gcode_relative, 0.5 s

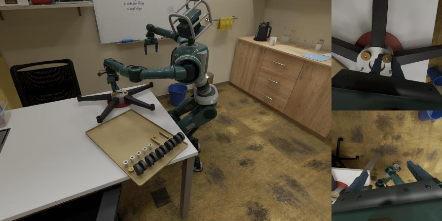R 367 -401 232, 1 0 -100, -70 -72 -1, 110. L 583 91 89, -1 0 -100, 6 -100 0, 25. Base. Camera 84 1297 733, 8 -83 -56, -100 -9 -1

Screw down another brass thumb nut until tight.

T2 G91 G1 X0.3 Y0.2 Z-0.1 A0.3 B0.1 C-64.0 S19.0
